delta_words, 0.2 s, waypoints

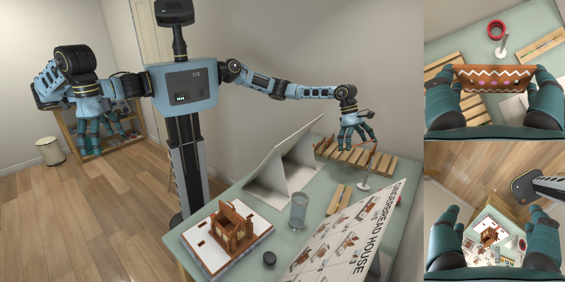R -334 243 532, 0 100 0, 10 0 100, 112, tips 19 -66 131, 19 66 131, -19 66 131, -19 -66 131. L 568 444 746, 16 89 -43, -94 1 -34, 112, tips 19 71 128, 19 -71 128, -19 -68 129, -19 68 130. Base. Camera 606, -4 45 89, 100 8 0

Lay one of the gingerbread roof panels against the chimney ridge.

R right 0t500500500i500500500 L left 64 up 15 near 47 tipaway 7 cw 4 tipleft 2 close 1t500495501i500508503m500507502r500491503 B500500500
